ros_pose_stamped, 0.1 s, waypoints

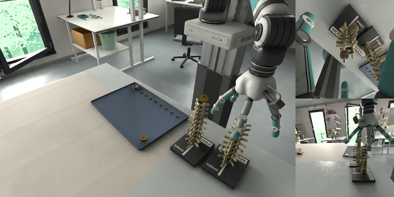R 488 519 237, 0 0 -100, 5 -100 0, 158, tips 0 -90 146, 112 -37 129, 53 72 147, -53 73 147, -113 -37 129. Base. Camera 974 721 626, -45 -68 -59, -83 56 -2
pose: {position: {x: 0.4879, y: 0.5189, z: 0.2371}, orientation: {x: -1.000, y: -0.023, z: 0.000, w: 0.001}}
gripper: {position: 0.1581}
thumb: {thumb_x: 0.0000, thumb_y: -0.0902, thumb_z: 0.1465}
index: {index_x: 0.1124, index_y: -0.0366, index_z: 0.1291}
middle: {middle_x: 0.0528, middle_y: 0.0720, middle_z: 0.1467}
ring: {ring_x: -0.0526, ring_y: 0.0725, ring_z: 0.1465}
little: {little_x: -0.1132, little_y: -0.0368, little_z: 0.1288}
base: {forward: 0.0000, left: 0.0000, turn_left: 0.000}

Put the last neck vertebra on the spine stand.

pose: {position: {x: 0.4876, y: 0.5193, z: 0.2399}, orientation: {x: -1.000, y: -0.023, z: 0.000, w: 0.000}}
thumb: {thumb_x: 0.0000, thumb_y: -0.0868, thumb_z: 0.1467}
index: {index_x: 0.1118, index_y: -0.0361, index_z: 0.1299}
middle: {middle_x: 0.0518, middle_y: 0.0710, middle_z: 0.1468}
ring: {ring_x: -0.0517, ring_y: 0.0713, ring_z: 0.1464}
little: {little_x: -0.1132, little_y: -0.0366, little_z: 0.1288}
